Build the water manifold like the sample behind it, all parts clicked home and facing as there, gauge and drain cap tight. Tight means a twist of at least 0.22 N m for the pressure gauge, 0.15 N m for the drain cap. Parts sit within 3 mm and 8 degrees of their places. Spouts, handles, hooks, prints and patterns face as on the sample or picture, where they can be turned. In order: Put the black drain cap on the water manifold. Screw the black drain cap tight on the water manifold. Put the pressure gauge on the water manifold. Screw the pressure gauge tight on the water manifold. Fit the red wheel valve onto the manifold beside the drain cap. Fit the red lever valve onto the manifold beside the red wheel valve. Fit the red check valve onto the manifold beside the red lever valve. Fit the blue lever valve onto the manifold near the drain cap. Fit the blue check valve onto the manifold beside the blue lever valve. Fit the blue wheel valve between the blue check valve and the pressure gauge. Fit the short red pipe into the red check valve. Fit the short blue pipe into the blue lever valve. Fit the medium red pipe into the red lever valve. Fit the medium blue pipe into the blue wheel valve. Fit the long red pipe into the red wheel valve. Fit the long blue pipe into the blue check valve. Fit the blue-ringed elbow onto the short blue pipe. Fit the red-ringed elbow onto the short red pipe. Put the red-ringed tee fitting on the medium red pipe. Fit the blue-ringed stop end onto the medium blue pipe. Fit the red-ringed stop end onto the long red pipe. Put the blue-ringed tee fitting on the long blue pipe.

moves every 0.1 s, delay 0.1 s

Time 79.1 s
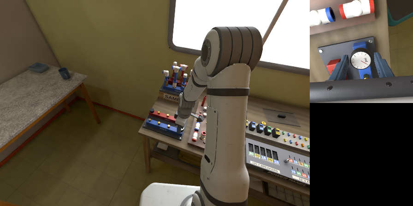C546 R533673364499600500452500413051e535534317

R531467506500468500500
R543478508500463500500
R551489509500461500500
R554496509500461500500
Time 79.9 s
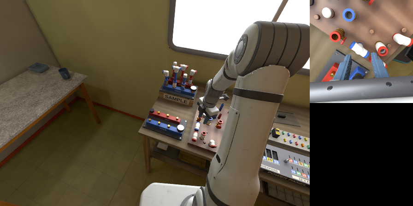C546 R566660370499600500540500408039e550531311

R554504509500461500500
R552510509500462500500
R542515507501467499500
R527519505501476499500
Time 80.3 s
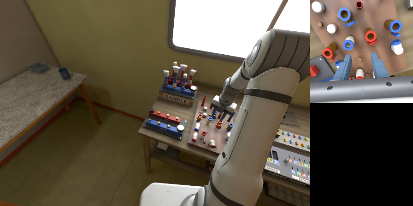C546 R587661374499600499581501441039e562536315

R512516502500486499500
R504509501500494500500
hold
hold
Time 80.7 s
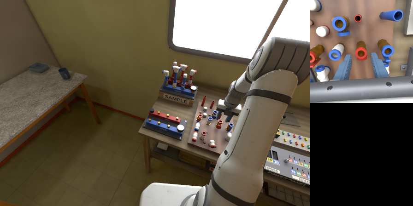C546 R595667375500600499593500462039e567541318

hold
hold
hold
R499500500
hold
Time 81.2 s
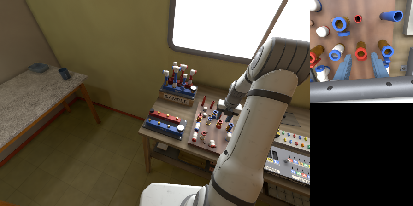C546 R595667376500600500593500462039e567541318

hold
R500500500
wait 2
R500508500
R500516500
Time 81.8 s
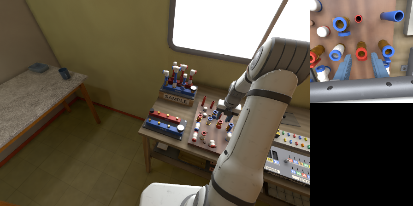C546 R595667376500600500593500462039e567541318

R500527500
R501532501
R500530500
R500521500
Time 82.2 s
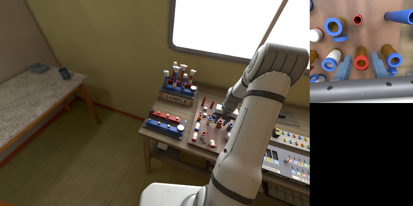C546 R595678376499600500593500462039e569546323

R500510500500500499500
R500503500
hold
R500500499500500500461
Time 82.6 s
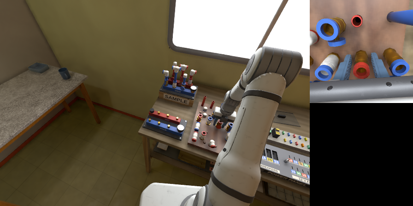C546 R595682376500600500593500462039e570549326

hold
hold
hold
hold
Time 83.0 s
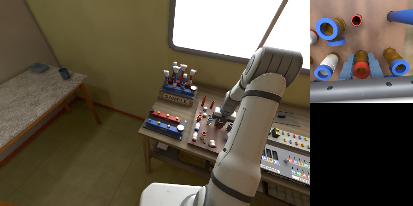C546 R595683376500600500593500462026e570549326

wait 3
R500491500
R499480501
R494466502
R486457503
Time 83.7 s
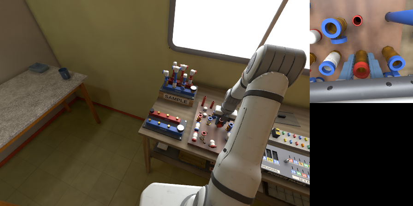C546 R595678376500600500593500462026e569547324

R472458506
R460466509
R450477512
R447485514
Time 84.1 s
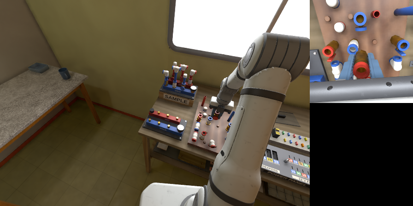C546 R582663379501600500593499462026e560538318

R445492514
R445497514
R444501514
R445503514
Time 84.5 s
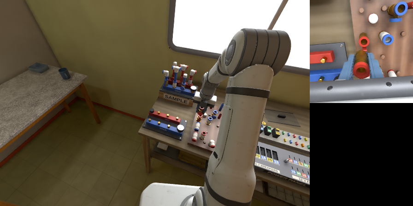C546 R560660384501600500593499462026e549536318

R445505513
R445505513
R444506513
R444505514
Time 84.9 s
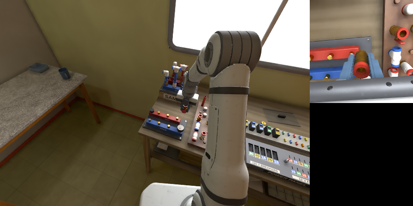C546 R538662390500600500593499462026e538538322

R445506514
R445506514500499500500
R446510513
R450513512
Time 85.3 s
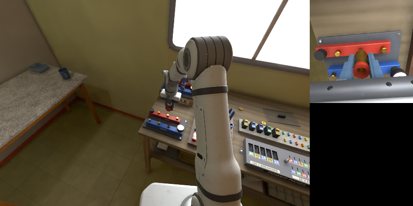C546 R515665395501600499593499463026e527543327

R464517509
R480518505
R493513502
hold
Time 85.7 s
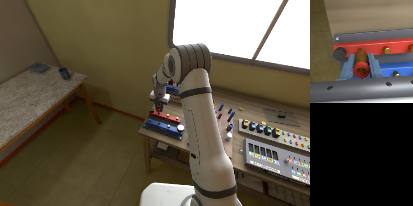C546 R502672398501600499593499463026e519549331

hold
hold
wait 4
R500501499
R500504499
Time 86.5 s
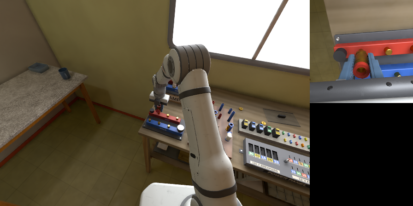C546 R502672398500600500593500463026e518550332

R499506498
R499507499
R500507499
R501507500
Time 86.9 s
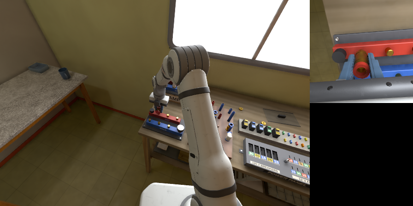C546 R502674398500600500593500463026e518551333

R501507500
R500507500
R500507499
R500506499
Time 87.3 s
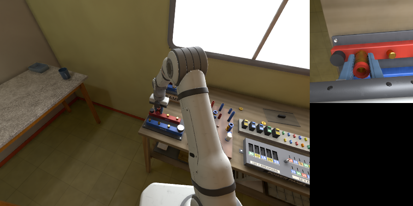C546 R502678398500600499593500463026e518553334

R500508499
R500511499
R500514499
R500516499
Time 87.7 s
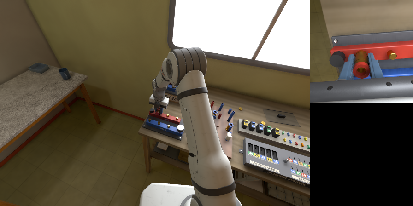C546 R502678399500600500593500463026e517554335

R501517499
R500518499
R500519499
hold
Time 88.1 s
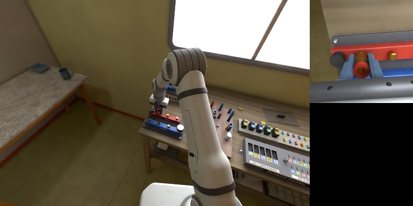C546 R502678400500600500593500463026e517554336

R501520499
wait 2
R501511499
R501504499
R501500499
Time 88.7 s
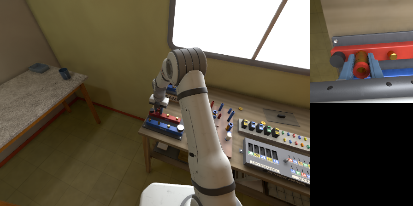C546 R502678399500600501593500463026e517554335

R500498499
R500497499
hold
R500497499499500500500
hold
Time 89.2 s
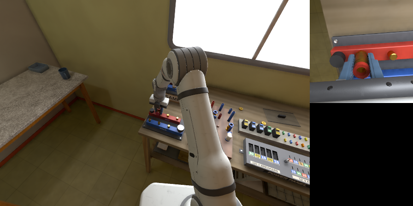C546 R502678398500600501593500463026e518553334

hold
R500499499500500500500
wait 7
R500499499500500500510
hold
hold
R500500500
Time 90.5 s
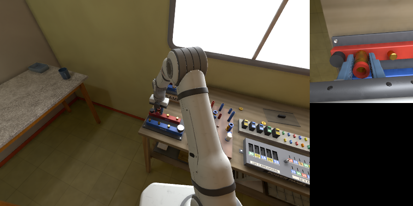C546 R502678398500600501593500463034e518553334

R500498500
R500489500499500500500
R501476499499500500503
R503462499
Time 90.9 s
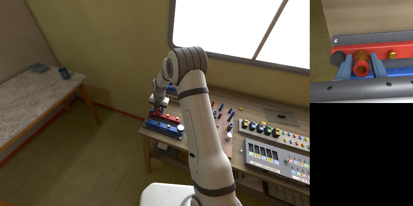C546 R502676398500600500593500463036e518552334

R508454498
R521456496
R535467494
R547483492
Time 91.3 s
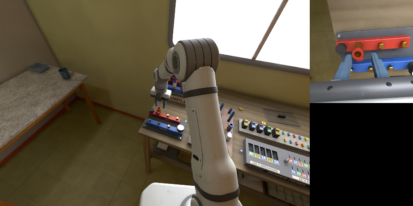C546 R506660398500600500593500463039e521543326

R552495491
R554501490
R555502491
R555503491
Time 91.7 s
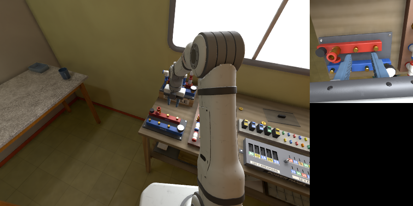C546 R525656394500600500593500463039e531538322

R554504491
R554505491
R553508490
R551513491
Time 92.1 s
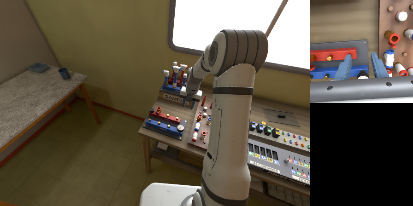C546 R548657391500600500593500463039e542537321

R546518492
R532521495
R518520496
R506512499
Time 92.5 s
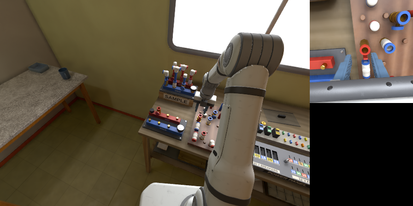C546 R565664387500600500593500463039e551540323

hold
hold
hold
hold
hold
